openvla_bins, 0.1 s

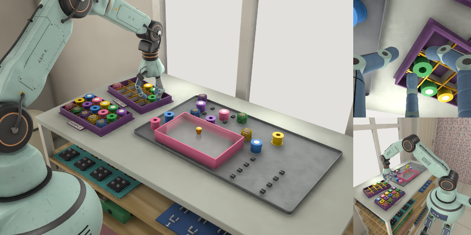R -89 -85 1442, 2 85 52, -62 -40 68, 43, tips 0 -30 146, 26 15 147, -26 15 147. Base. Camera 737, -2 -86 -52

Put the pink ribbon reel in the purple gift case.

130 137 113 128 122 125 78 128 128 128 128 128 128 128 128 128 128 128 128
